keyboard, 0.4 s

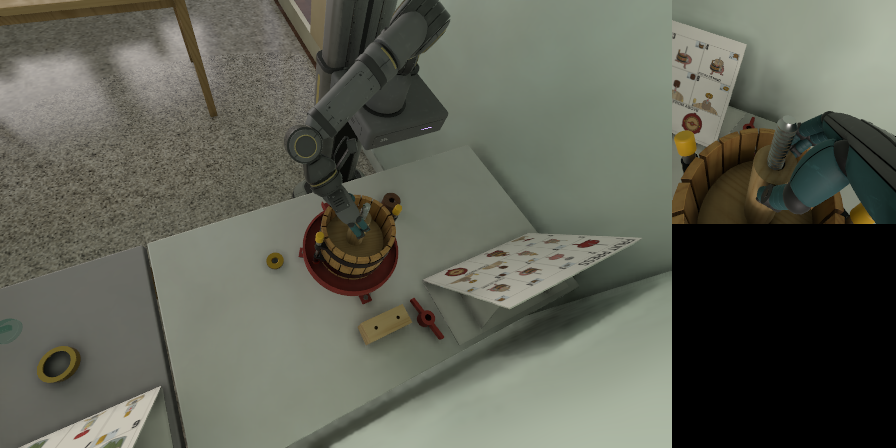R 121 590 329, 48 87 16, 32 0 -95, 33, tips 12 15 104, 20 60 105, 4 61 105. Base. Camera 832, 10 88 47, 99 -11 0

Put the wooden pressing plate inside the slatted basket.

> f8 x14 thumb -1 -16 5 index 1 9 2 middle 0 8 3
